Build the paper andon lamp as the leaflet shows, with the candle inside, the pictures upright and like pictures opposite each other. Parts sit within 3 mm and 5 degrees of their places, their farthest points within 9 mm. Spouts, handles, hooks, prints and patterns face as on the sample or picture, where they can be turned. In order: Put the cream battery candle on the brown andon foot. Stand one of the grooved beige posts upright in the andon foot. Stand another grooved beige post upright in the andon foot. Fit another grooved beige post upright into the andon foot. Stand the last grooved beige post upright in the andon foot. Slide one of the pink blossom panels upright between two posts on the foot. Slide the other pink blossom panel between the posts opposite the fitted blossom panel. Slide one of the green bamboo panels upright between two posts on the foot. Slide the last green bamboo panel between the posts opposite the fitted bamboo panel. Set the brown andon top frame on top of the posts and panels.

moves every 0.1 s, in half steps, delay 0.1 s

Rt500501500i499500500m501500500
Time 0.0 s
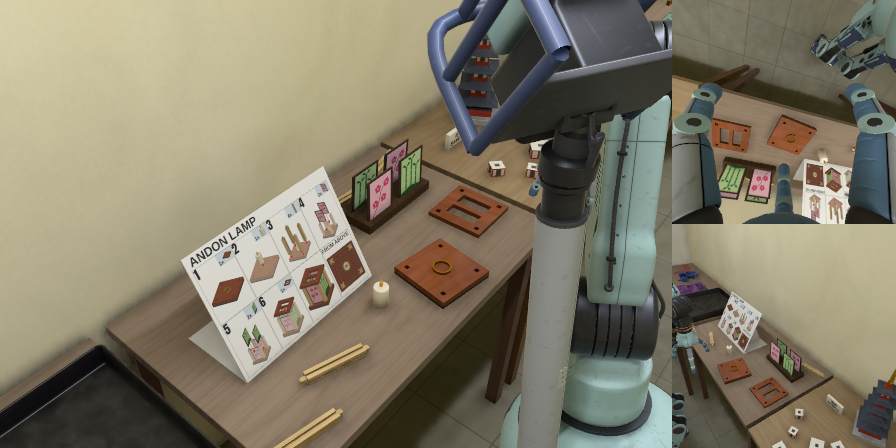C540 R620706514500600500420500440142t500418647i571541647m429541647e599596444

R492502501t500512500i490494500m510494500
R480506499500502500500
R460514497t500510499i491495499m509495499
R437522494500504500500t500507499i491495499m509495499
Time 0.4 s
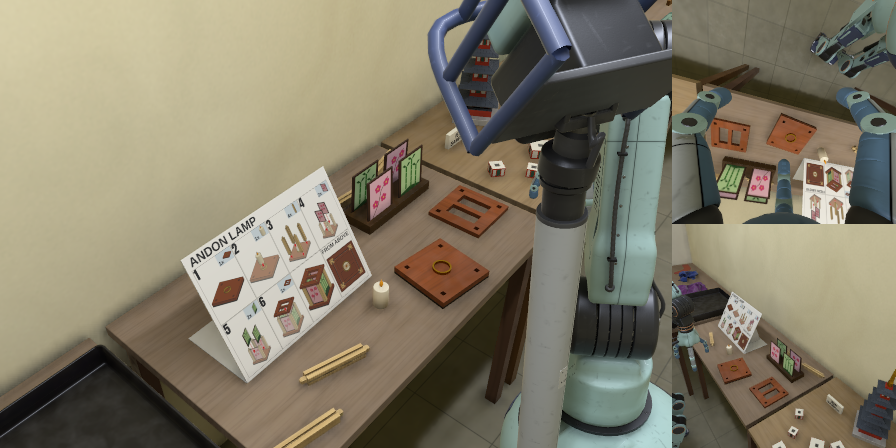C540 R615708514500600500419500441123t500430647i560535647m440535647e598596444

R413530494500506500500t500506500i490495500m510495500
R397536495500508500500t500505500i490494500m510494500
R389538494500508502500t500506500i490494500m510494500
R389538494500508502500t500507500i496497500m504497500
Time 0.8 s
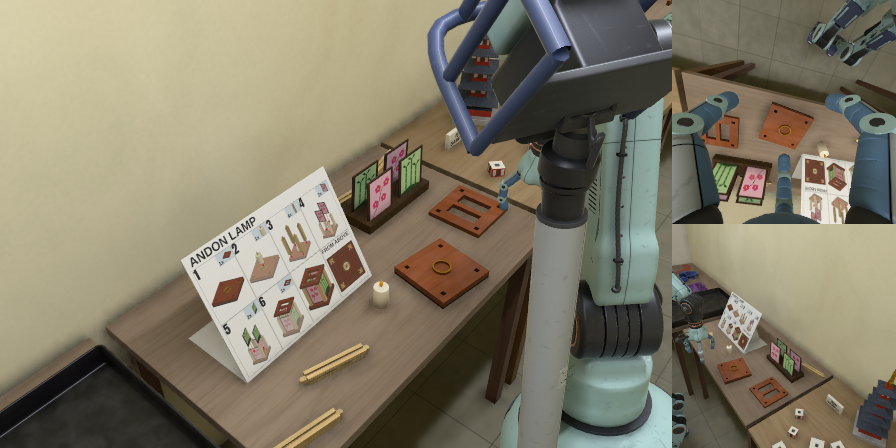C540 R594715513501600500416501446100t500438646i548528647m452528647e594597446

R387538492500508502500t500508500i496498500m504498500
R387540492500508502500t500508500i498499500m502499500
R389538494500508502500t500504500i488493499m512493499
R387540494500508502500i499499500m501499500
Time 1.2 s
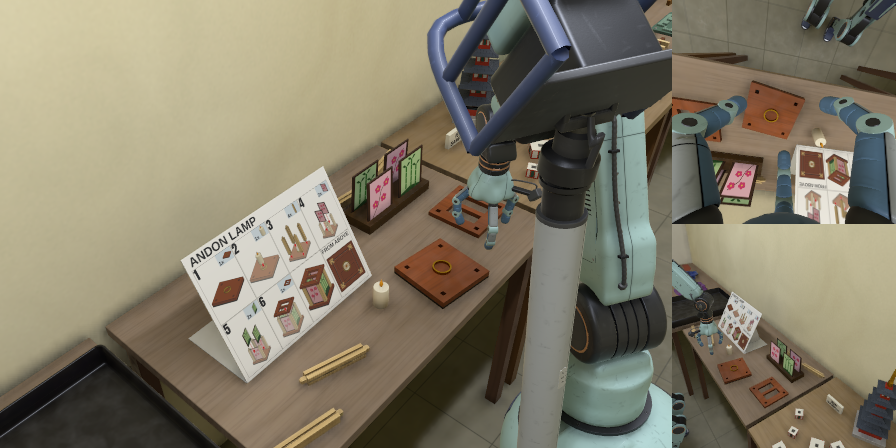C540 R569724511501600500413501451086t500447646i543525646m457525646e586600452

R389538494500508502500i498499500m502499500
R389538494500506502500t500502500i505503500m495503500
R387540494500508502500i503502500m497502500
R391542494500508502500
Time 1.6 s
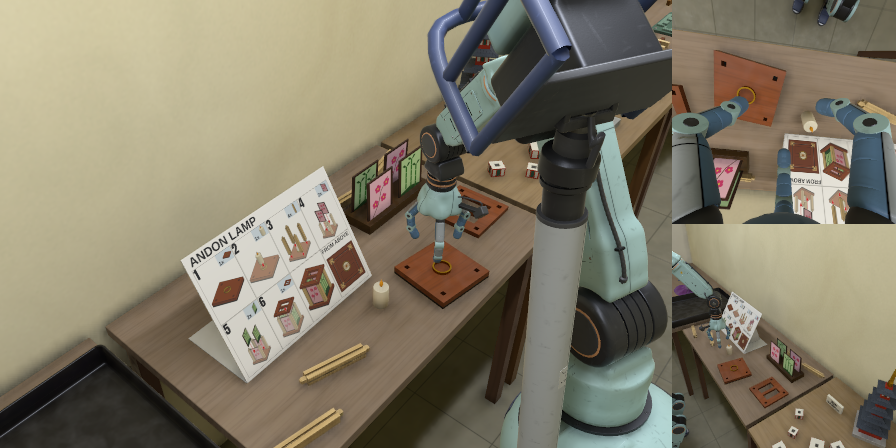C540 R545732510501600500410501456086t500448646i543525646m456525646e575607458

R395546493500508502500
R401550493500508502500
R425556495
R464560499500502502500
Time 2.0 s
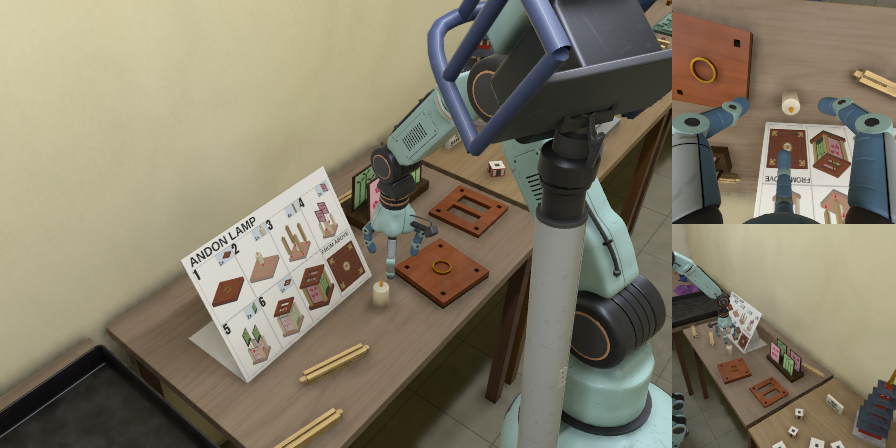C540 R524743508501600500408501460087t500449647i544526646m456526646e562616464

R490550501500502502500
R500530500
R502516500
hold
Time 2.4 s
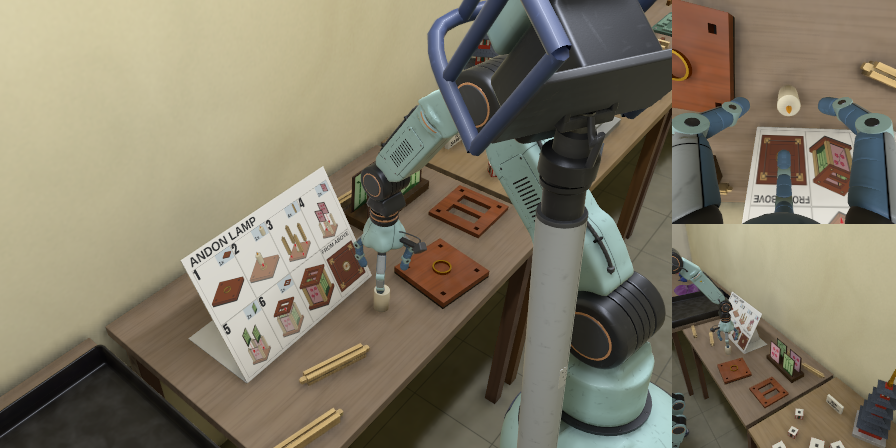C540 R523751508501600500408500461087t500449647i544526646m456526646e559621468

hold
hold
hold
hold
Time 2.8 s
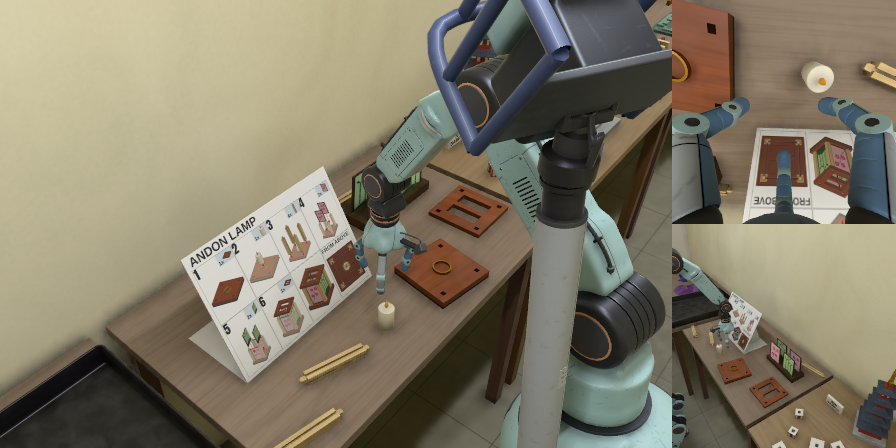C540 R523751508501600500408500461087t500449647i544526646m456526646e559621468

R500500496496500496500
R499500486489498491500
R501500464483492485500
R504500446481488485500
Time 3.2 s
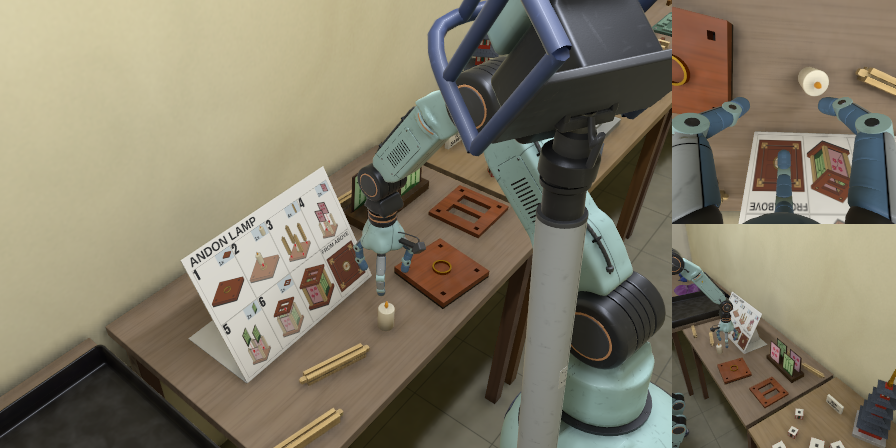C540 R524751504507599493409503459087t500449647i544526646m456526646e557622468

R506500441498488498500
R507500451515492515500
R506498468515494517500
R503498486511498511500
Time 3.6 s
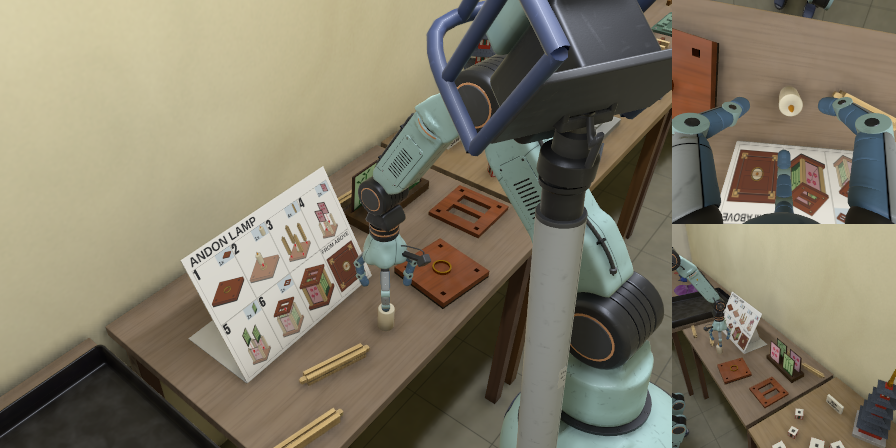C540 R525751494502600497412501453087t500449647i544526646m456526646e558617462

R500500496
R500500500
hold
hold
hold
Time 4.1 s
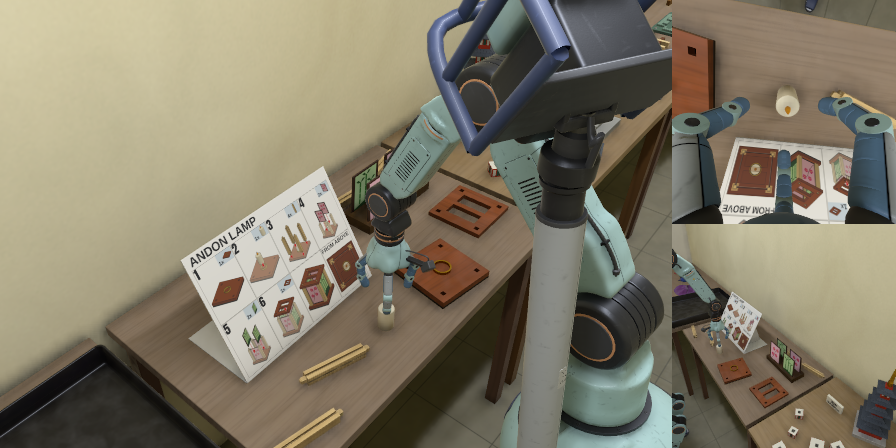C540 R525751494500600500412500453087t500449647i544526646m456526646e559616461

R502514496t500512500i490494500m510494500
R501528492500498500500
R501546492t500512500i490494500m510494500
R501560492t500512500i490494500m510494500
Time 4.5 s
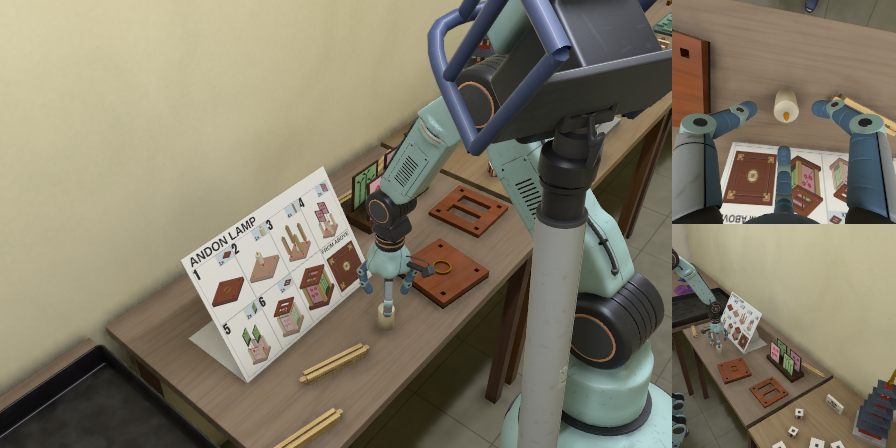C540 R525757493500600500412500452065t500460647i535520647m465520647e557619463

R502550496t500512500i490494500m510494500
R500532498t500512500i490494500m510494500
R500516500t500511500i490494500m510494500
Rt500505500i494497500m506497500
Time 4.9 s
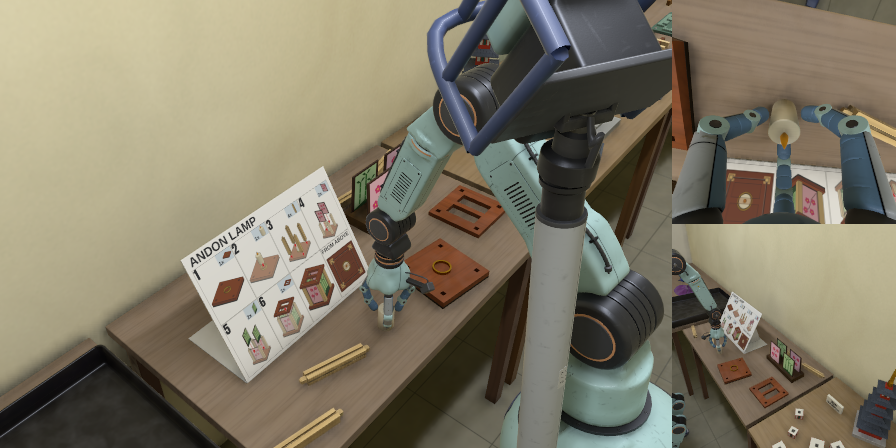C540 R525765492500600500412500452037t500475647i524514647m476514647e553624467

Rt500504500i495497500m505497500
Rt500502499i498499499m502498499
Rt500505498i495497498m505497498
Rt500504498i496498498
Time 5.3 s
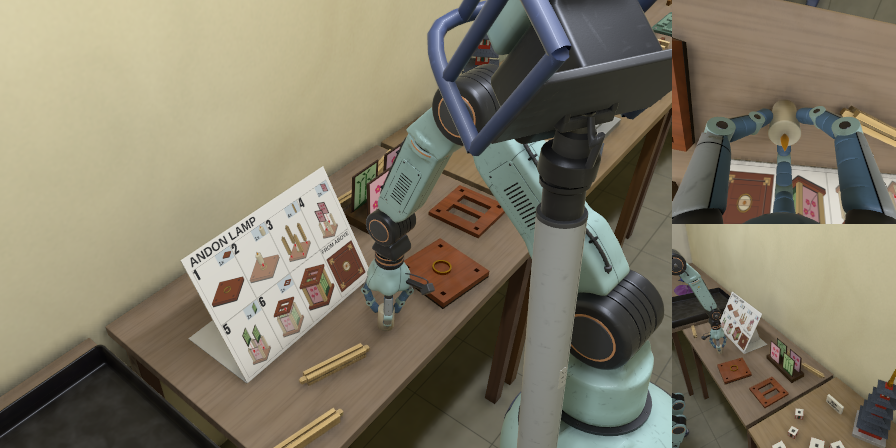C540 R525765492500600500412500452032t500477647i521512647m478513647e553624467

hold
hold
R500486500
R502468502
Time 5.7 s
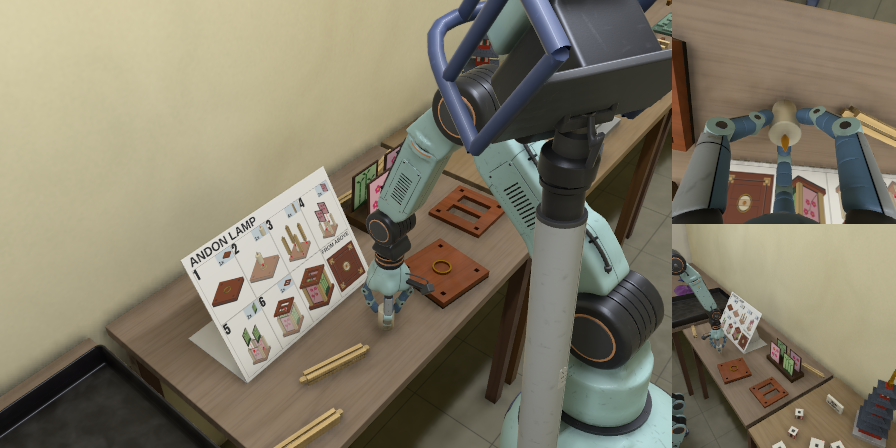C540 R525764492500600500412500452032t500478646i521512647m478513647e553623466

R511448511496502496500
R522438527489506493500
R546454559477512486500
R568480585470516478500m505496498
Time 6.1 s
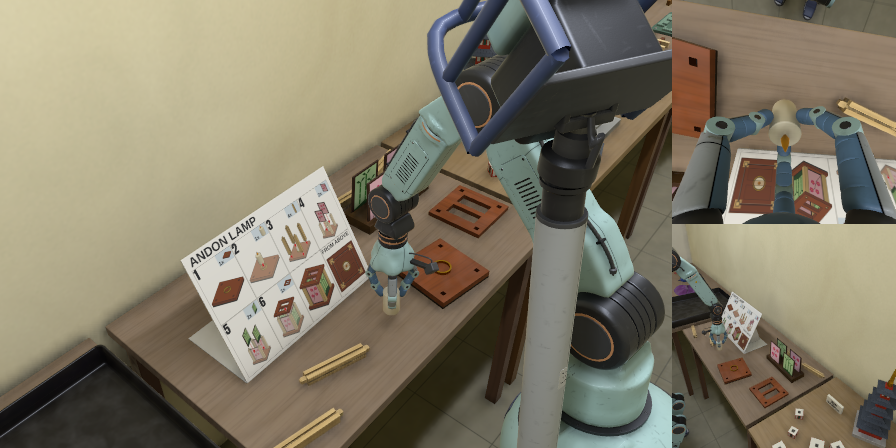C540 R531753498506599491410501456032t500478646i521512647m478513647e560619467

R579494597477518482500
R581498595491520491500
R582498589510520501500
R582498587525518508500
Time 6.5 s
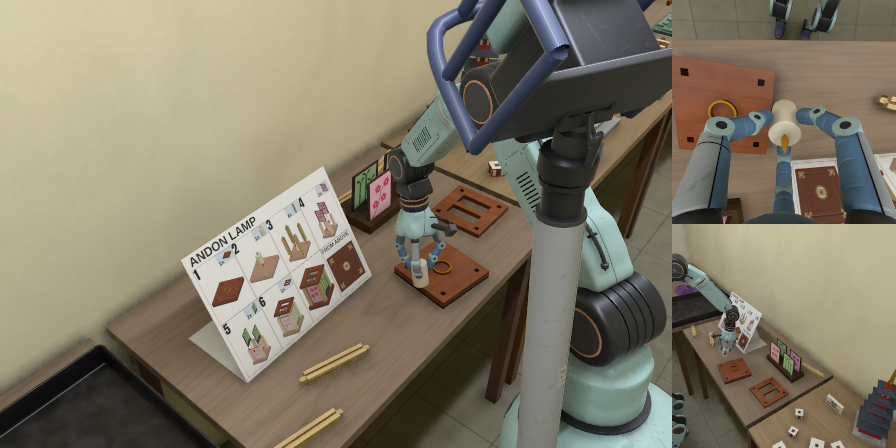C540 R549752519510598481405504470032t500477646i521512646m478512647e568625479

R569502573529514512500
R552506555525512512500
R532508534517508509500
R515510517510504503500
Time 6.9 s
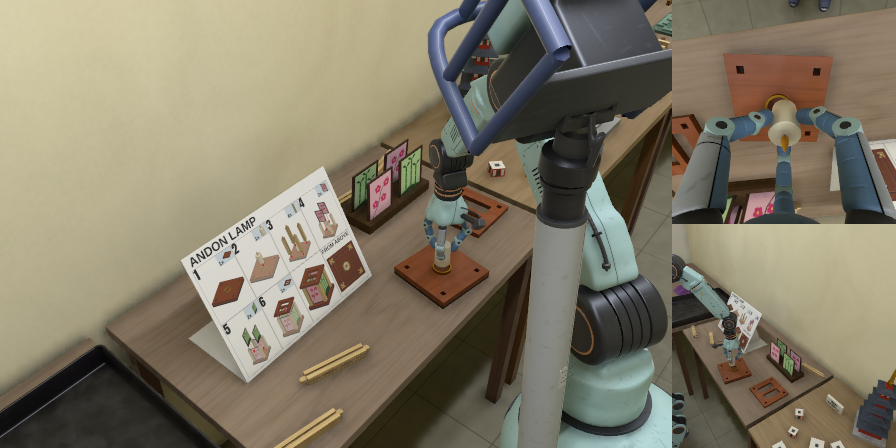C540 R560753531501600498402500479032t500477646i521512646m478512647e576623480

R504508506
hold
hold
hold
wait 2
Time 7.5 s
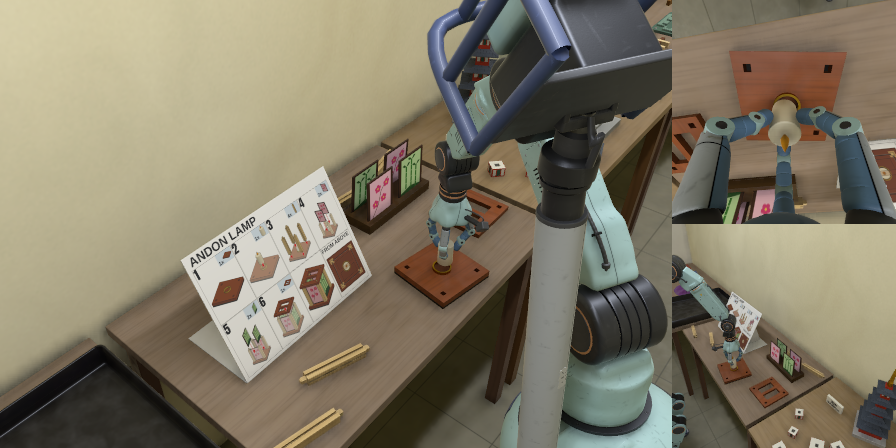C540 R561754532501600500402501480032t500477646i521512646m478512647e576623481

hold
R496506500
R494512500
R494518500
R496520498500500502500
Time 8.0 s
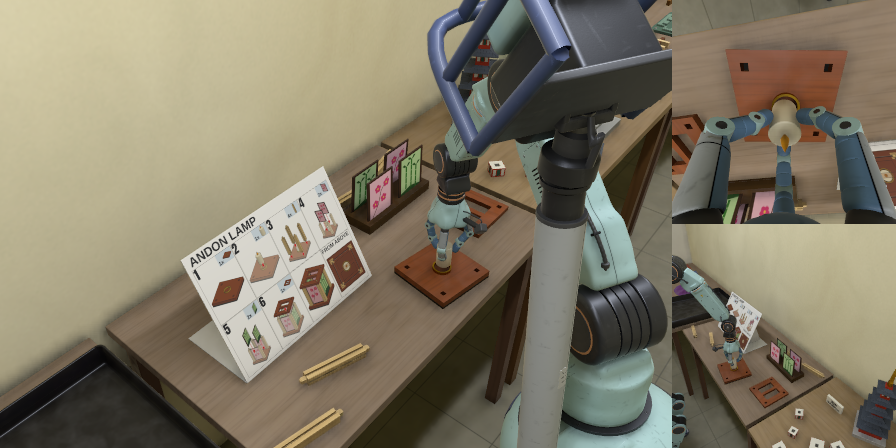C540 R560756532501600500402501480032t500477646i521512646m478512647e575625482

R498520498
R500516500
R500508500
R500502500
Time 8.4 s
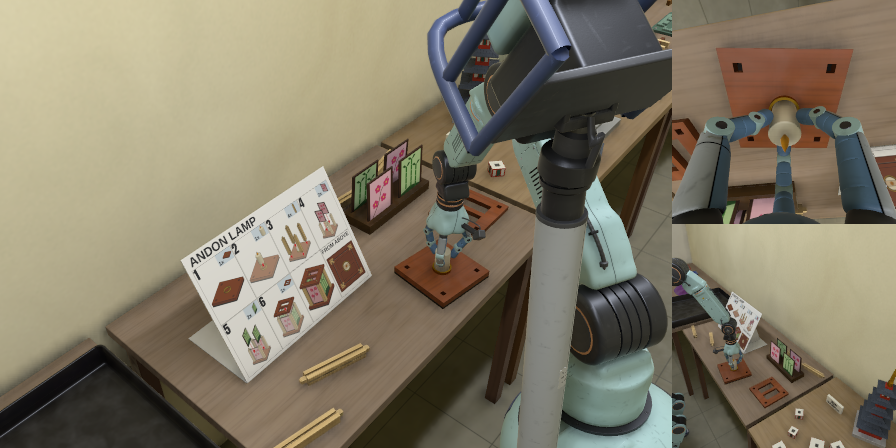C540 R560760532500600500402500480032t500477646i521512646m478512647e575627483

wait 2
Rt500502500i498498500m503498499
R500500500t500499500i499500500m500500501
Rt500498500i502501500m498501500
Rt500496500i504502500m496502500
Rt500492500i507504500m494504499
Ri505503500
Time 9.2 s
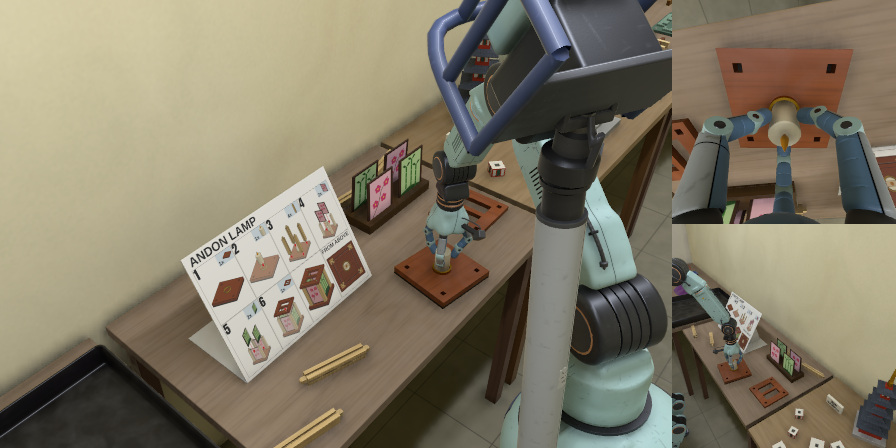C540 R560760532500600500402500480038t500474647i524513647m476514647e575627484

Rm497502500
R500498500t500495500i504502500m496502500
R500488500t500485500i513508500m487507500
R500476500
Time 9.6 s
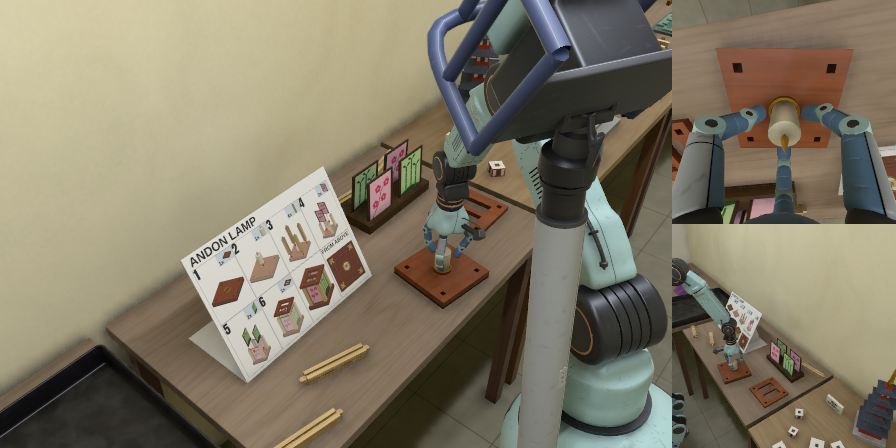C540 R560759532500600500402500480052t500466647i529517647m470517647e575626483

R500454500t500490500
R498436498
R489422489
R476424474
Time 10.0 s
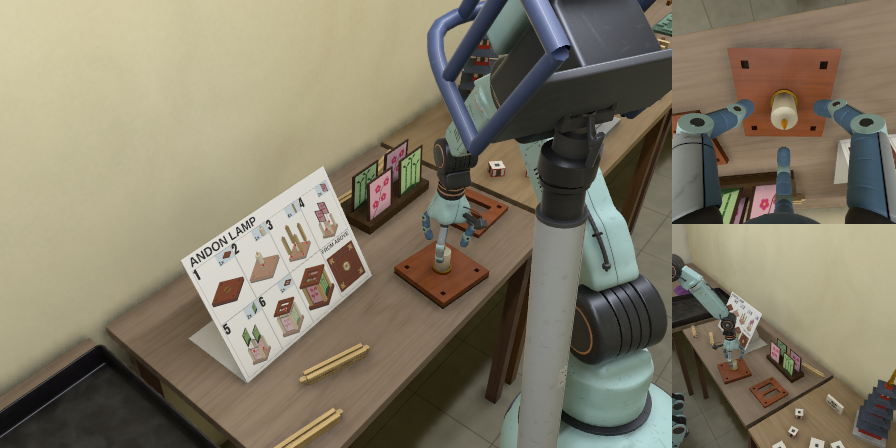C540 R559748532500600500402500480077t500453647i540523647m460523647e577618476

R454448449
R437478428
R428498421
R428508423
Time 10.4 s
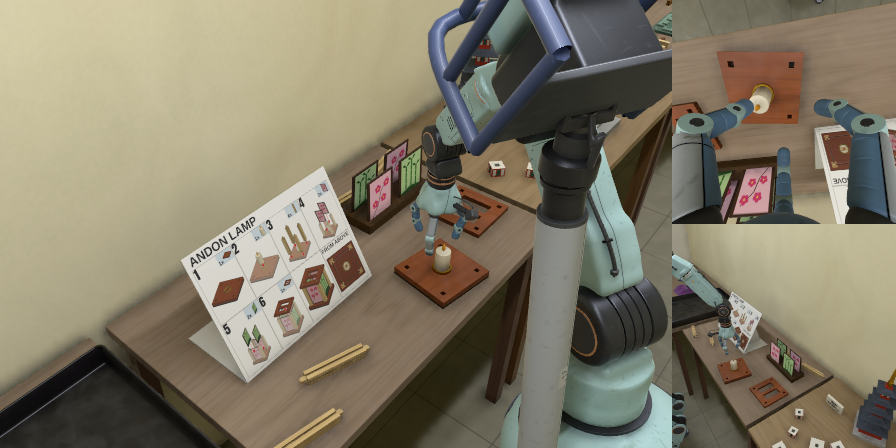C540 R548739520500600500402500480078t500453647i540523647m459523647e573612466

R439518434
R457528453
R476532474
R491526491
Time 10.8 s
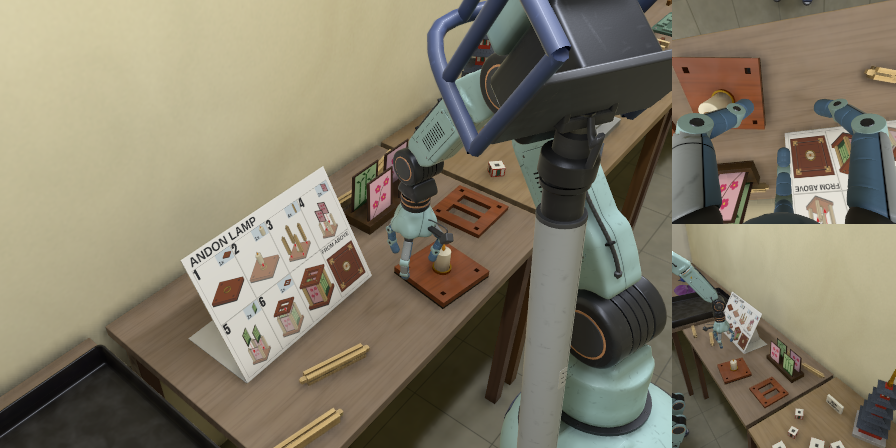C540 R537743507500600500402500480078t500453647i540523647m459523647e567613463

R500514498
R500504498
hold
R500500500
